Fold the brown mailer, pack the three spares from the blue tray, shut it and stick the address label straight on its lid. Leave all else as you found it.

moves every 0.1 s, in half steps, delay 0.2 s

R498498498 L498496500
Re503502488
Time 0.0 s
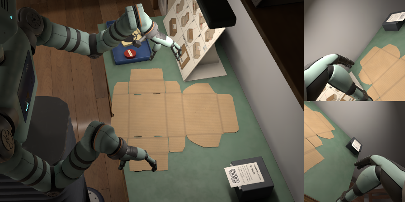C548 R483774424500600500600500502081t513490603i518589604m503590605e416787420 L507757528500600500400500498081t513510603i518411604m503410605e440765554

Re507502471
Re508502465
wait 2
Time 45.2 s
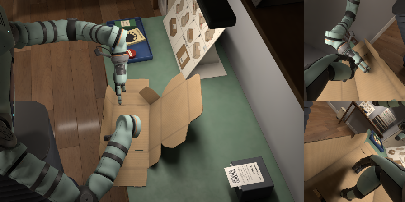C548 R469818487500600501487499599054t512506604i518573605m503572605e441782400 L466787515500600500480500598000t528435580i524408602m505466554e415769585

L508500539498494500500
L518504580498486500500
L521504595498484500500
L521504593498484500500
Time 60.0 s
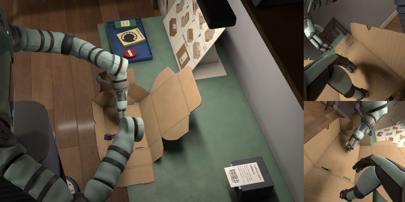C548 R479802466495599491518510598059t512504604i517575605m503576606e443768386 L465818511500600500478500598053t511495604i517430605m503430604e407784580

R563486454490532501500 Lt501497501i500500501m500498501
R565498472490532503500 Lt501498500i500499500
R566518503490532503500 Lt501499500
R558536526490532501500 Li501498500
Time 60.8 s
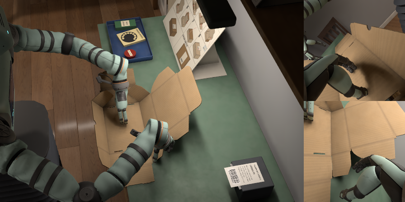C548 R503807457484597482560524576058t512504604i517575605m503575606e448762392 L465818511500600500479500598050t512493604i517430605m503430605e408784580

R454478501511478495500 Li500498500m500498500
R455472512513474495500i501499501
R459474524513474493500
R466482539513474493500i502499500
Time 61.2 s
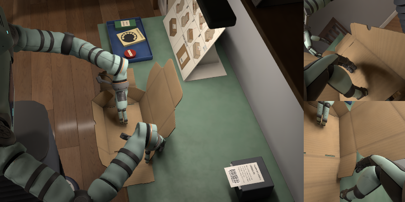C548 R494805457490598486553518583059t512504604i517575605m503575606e444764387 L465818511500600500479500598050t512493604i517430605m503430605e407784580

R475490548513474495500i502499500 Lm500498501
R485498547513474495500
R494506540513474495500i501502500
R504506521513476495500
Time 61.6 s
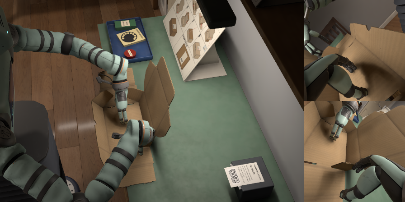C548 R488803466497600494536507593057t512504604i518573605m503575606e443766386 L465818511500600500479500598051t512493604i517430605m503429604e407784580

R513496475510480497500i500501500
R521488434508484499500i499500500m501502500
R524484420508486499500i499500500
R514486423510486499500
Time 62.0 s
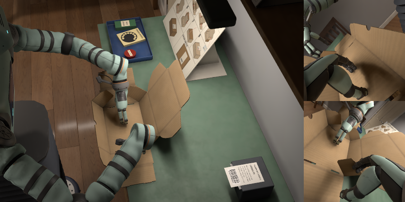C548 R490803465500600502520498598058t512504604i519574605m503575606e442770387 L465818511500600500479500598051t512493604i517430605m503429605e407784580

R477488431508486499500m500499500
R442490442508486501500
R425490446508486501500
R418492454508486501500
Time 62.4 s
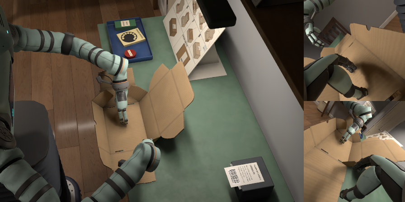C548 R488800449501600509509491599058t512504604i518574605m504575605e435768376 L465818511500600500479500598051t512493604i517430605m503429605e407784580

R411496467508484501500e437502449
R408500477508484501500
R405502480508486501500
R417502486508488503500
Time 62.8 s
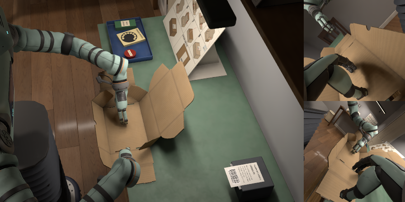C548 R470799440500599516498484599058t512504604i518574605m504574605e421767363 L465818511500600500479500598051t512493604i517430605m503429605e407784580

R452500493504492502500
R486500501
hold
R500498502
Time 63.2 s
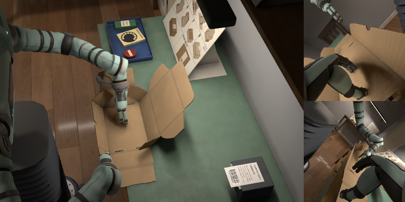C548 R456800437499598520491480598058t512504604i518574605m504574605e409766356 L465818511500600500479500598051t512493604i517430605m503429605e408784580

hold
hold
R500498504
hold
hold
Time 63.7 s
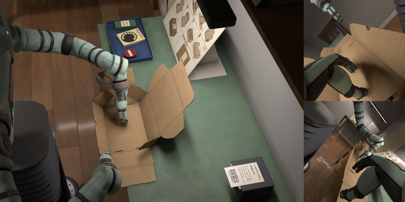C548 R456800437499598520491480598058t512504604i518574605m503574605e410766356 L465818511500600500479500598051t512493604i517430605m503429605e408784580

R462516516
R429536529500498500500
R441548524
R474552516500498500500
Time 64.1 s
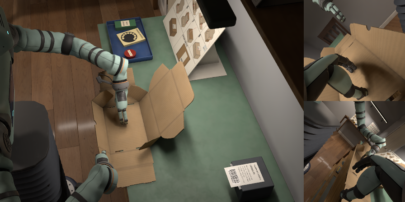C548 R451803440498598520491480598058t512504604i518574605m503574605e408767356 L465818511500600500479500598051t512493604i517430605m503429605e408784580

R511532515
R536504518
R548484523
R549478531m498502500
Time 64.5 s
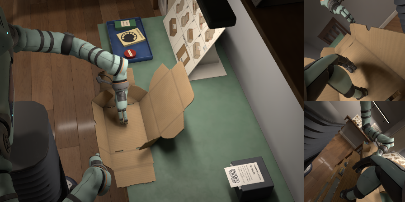C548 R448811444498598520490480597057t512504604i518574605m504574605e405774358 L465818511500600500479500598051t512493604i517430605m503429605e408784580

R542480544
R531480555m499504500
R514484560500500500500m499504500
R502492560
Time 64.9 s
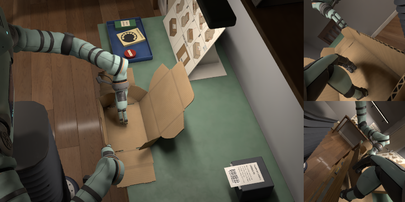C548 R457807451498598520489480597057t512504604i518574605m504573605e416775363 L465818511500600500479500598051t512494604i517430605m503429605e408784580

R493500552m499505500
R490502535i500503500m500503500
R495496487506506501500i500506499m501499500e477508488
R502488438512510499500i500505499e442496456
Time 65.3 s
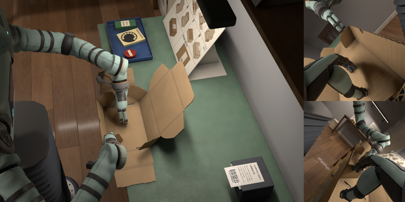C548 R458806462498598520489479597057t512504604i517570606m503577605e424777371 L465818511500600500479500598051t512494604i517430605m503429605e408784580

R495492411514510499500i501504500e421488442
R488504404514510501500i500501500m500499500e411490443
R491528407514512501500i500499500
R501546412514512501500i500498500
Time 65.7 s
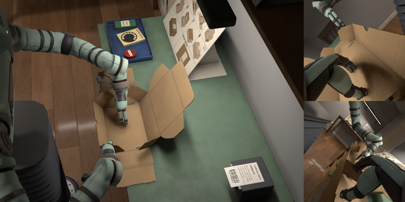C548 R457805449500596529496471596059t512504604i518577605m504575605e414777364 L465818511500600500479500598051t512493604i517430605m503429605e407784580

R506554418516510500500
R510558425520512498500
R512556437524514498500
R515554451528516497500
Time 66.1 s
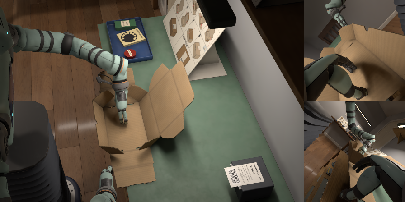C548 R457815430502591541504459591058t512504604i518575605m503575605e396780358 L465818511500600500479500598051t512493604i517430605m503429605e407784580

R518554464533516495500
R518552478533516495500
R518544506524514496500
R513530533516510498500
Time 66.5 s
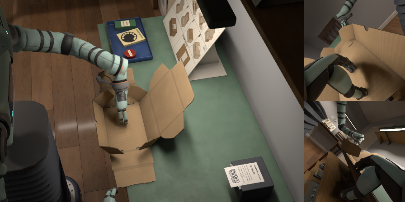C548 R461827421511579561513438578058t512504604i518575605m503575605e387791364 L465818511500600500479500598051t512493604i517430605m503429605e407784580

R504506545508504497500
R498480542
R495458528500500500500
R496444516
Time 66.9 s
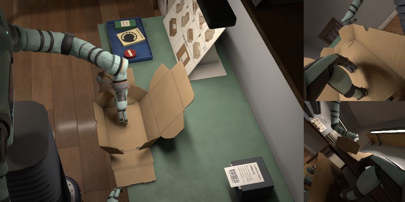C548 R463831427516571569515430569058t512504604i518575605m503574605e386799372 L465818511500600500479500598051t512494604i517430605m503429605e408784580

R500438516498494502500
R502434522494488501500
R503430528492484501500
R505430535492482501500m500501500
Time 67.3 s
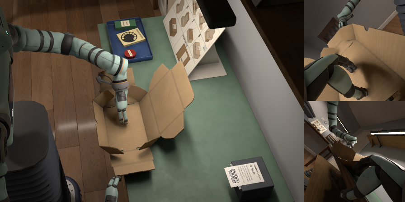C548 R463819431513572568514431571058t512504604i518575605m503574605e386797369 L465818511500600500479500598051t512494604i517430605m503429605e408784580

R508438543492482501500
R509444553490482501500
R510450559490482499500m500502500
R510458563488482499500
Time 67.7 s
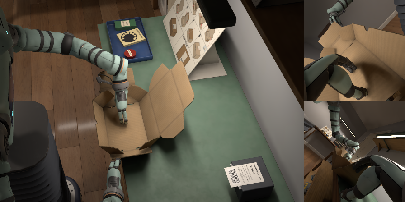C548 R464805440504577564504436577057t512504604i518575605m503574605e396790365 L465818511500600500479500598051t512494604i517430605m503429605e408784580

R503472569486484501500
R497484570484486500500
R493498570480486498500
R491510569478488496500
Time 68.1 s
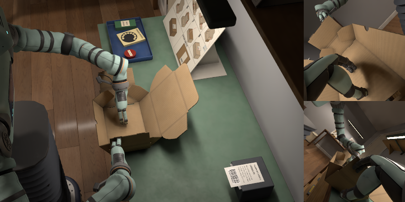C548 R465798454496583556494444583058t512504604i518575605m504575605e412785368 L465818511500600500479500598051t512494604i517430605m503429605e407784580

R489520567476492496500
R488526561478496496500
R492518537486498499500m500499500
hold
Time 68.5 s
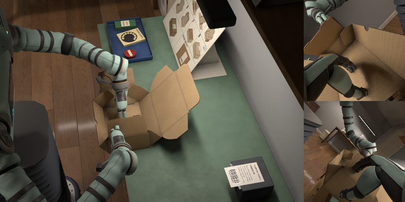C548 R463801468494591540486459590058t512504604i518574605m503576605e424782375 L465818511500600500479500598051t512494604i517430605m503429605e407784580

hold
R500496498498500500500t500502500i500499500m500497500
R504472480488498503500t500505500i500496500m500498500
R510444461479498508500t501512500i500492500m500497500
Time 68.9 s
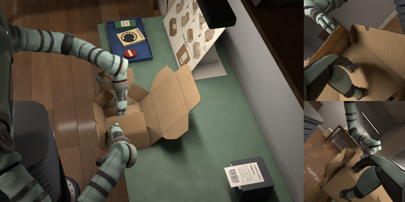C548 R463803470494593537486463592058t512504604i518574605m503575605e427782378 L465818511500600500479500598051t512494604i517430605m503429605e407784580

R515428449475500510500t501522497i500486499m500493499
R521424450475500510500t501523496i500485498m500492499
R534430463475498510500t500494501i500503501m500498501
R546444481475498510500t499488502i500506501m500499501
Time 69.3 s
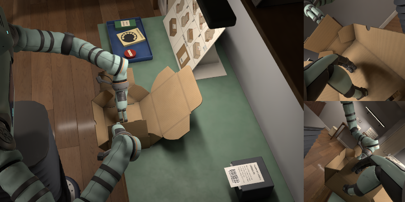C548 R465791461489597522486477596032t513520603i518562605m504568604e432770374 L465818511500600500479500598051t512494604i517430605m503429605e407784580

R561468508473498509500
R573492535475498510500t500498500i500499500m500497500
R573518552475498508500i500499500
R567538557475498506500t500503500i500498500m500498500
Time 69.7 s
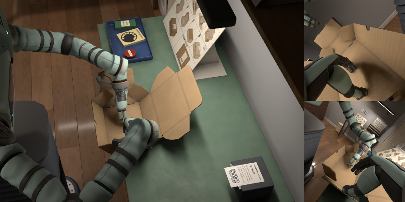C548 R477781459481598503486494599040t513513604i518565605m504566605e442755379 L465818511500600500479500598051t512493604i517430605m503429605e407784580

R560550558477500506500t500504500i500498500
R553554554479500506500t501511498i500493499m500497499
R531536533t500502500i500498500m500499500
R509514513t500498500i500501500m500499500
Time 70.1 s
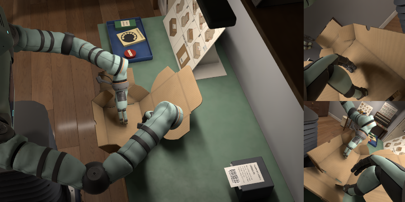C548 R491790470474595485485511598034t513517604i518563605m504564605e454753402 L465818511500600500479500598051t512493604i517430605m503429605e407784580

R500502502500500498500
hold
hold
hold
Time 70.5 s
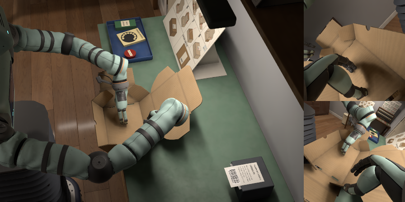C548 R494793473474595482484514598032t513518604i518562605m504562605e456753411 L465818511500600500479500598051t512493604i517430605m503429605e407784580

hold
R506530499500500502500
R512558499500500504500t500502500i500498500m500498500
R506552505500500504500i500499500m500499500
R495534510t500509499i500495500m500498500
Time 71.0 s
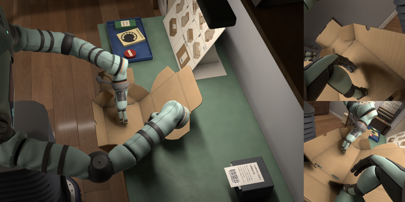C548 R495798472473595482484514598033t513517604i518562605m504562605e456755412 L465818511500600500479500598051t512493604i517430605m503429605e407784580

R489516513t500503500i500496500m500496500
R488502517t500503500i500496500
R488500519t500502501i500496500m500496500
R488500517i500496500m500496500
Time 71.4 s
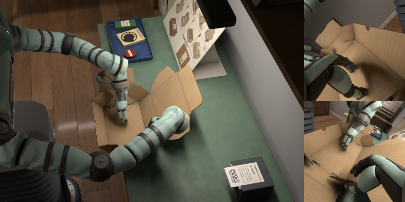C548 R494805475472594482484514598024t513522604i518558605m504559605e456759415 L465818511500600500479500598051t512493604i517430605m503429605e407784580

Rt500503500i500496500m500496500
R498496498t500499500i500496500m500496500
R499496494t500499500i500496500m500496500
R499498494i500495500m500496500
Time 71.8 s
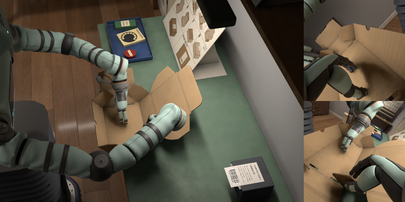C548 R492805477472594482484514598017t513524605i518553605m504554605e456760416 L465818511500600500479500598051t512493604i517430605m503429605e407784580

R501498494i500495500m500496500
R501498494i500495500m500496500
Ri500495500m500495500
Ri500495500m500495500
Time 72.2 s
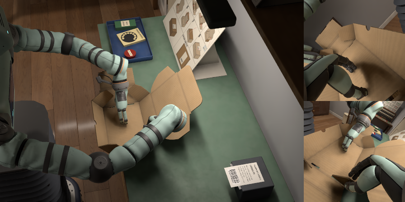C548 R492805476472594482484514598013t513522605i518548605m504549605e456760415 L465818511500600500479500598051t512493604i517430605m503429605e407784580

R500498500m500495500
Rt500506499i500497499m500499500
Rt501514497i499493497m500498499
Rt500506500i500499500m500498500
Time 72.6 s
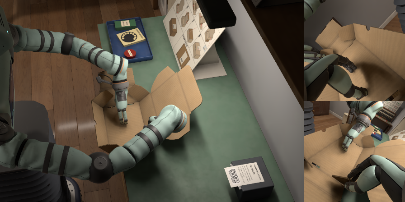C548 R493805476472594482484514598008t513522605i518543606m504543605e456760415 L465818511500600500479500598051t512493604i517430605m503429605e407784580

Rt500501500m500499500
Rt501508497i500494497m500497498
Rt502518493i499489494m500494496
Rt502522491i498487493m500492496
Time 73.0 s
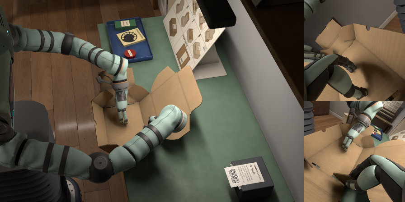C548 R493805476472594482484514598002t513528604i518541605m504543605e456760415 L465818511500600500479500598051t512493604i517430605m503429605e407784580

R492498499501500492500i498488494
R476498496502498478500t503521491i498488494m501492496
R469500493503496468500
R469504493505494466500
